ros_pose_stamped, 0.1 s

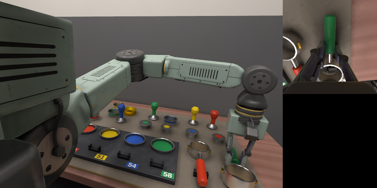R 536 -395 38, 2 0 -100, -13 -99 0, 23. Base. Camera 78 -225 336, 92 27 -27, 30 -95 6
pose: {position: {x: 0.5365, y: -0.3955, z: 0.0385}, orientation: {x: 0.998, y: -0.064, z: 0.012, w: 0.001}}
gripper: {position: 0.0228}
base: {forward: 0.0000, left: 0.0000, turn_left: 0.000}

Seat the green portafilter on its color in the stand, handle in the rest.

pose: {position: {x: 0.5349, y: -0.3926, z: 0.0652}, orientation: {x: 0.999, y: -0.036, z: 0.012, w: 0.001}}
gripper: {position: 0.0133}
base: {forward: -0.0001, left: 0.0000, turn_left: 0.000}
